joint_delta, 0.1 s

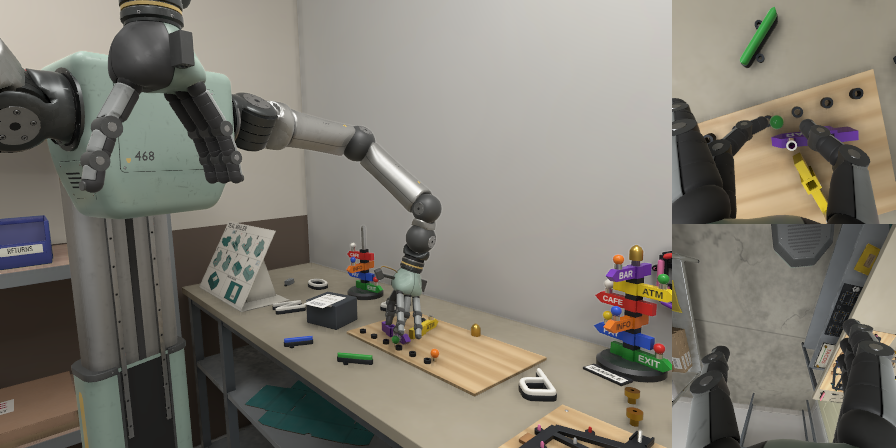R joints -37 142 61 119 -77 38 74, 445 -195 486, 0 0 -100, 0 100 0, 126, tips 0 -75 145, 23 74 147, 0 74 147, -23 74 147. L joints 53 82 -92 91 -62 12 59, 291 496 71, -21 -27 -94, -79 61 1, 36, tips 0 28 145, 23 -102 130, 0 -26 147, -23 -103 129. Torso joints 938. Base. Camera 880 -448 485, -63 77 -13, 78 63 -4

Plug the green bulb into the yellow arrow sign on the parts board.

R500500500501500500501500 L496488502488507504521501t500501500i500498499m500500500r500500500 B500500500
